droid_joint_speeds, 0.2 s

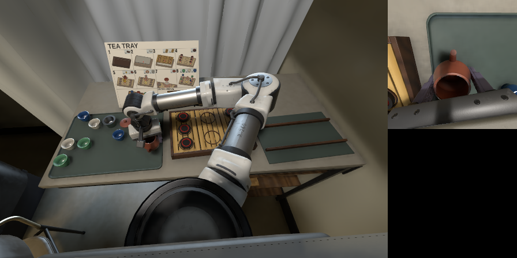R joints 38 94 -101 126 -94 79 73, 593 157 27, 1 1 -100, -26 97 0, 71. Torso joints 624. Base. Camera 242 -5 605, 58 -4 -82, -6 -100 0

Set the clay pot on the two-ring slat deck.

[0.01, 0.03, 0.06, 0.02, 0.06, 0.03, 0.12, 0.40, 0.000, 0.000, 0.000, 0.00]
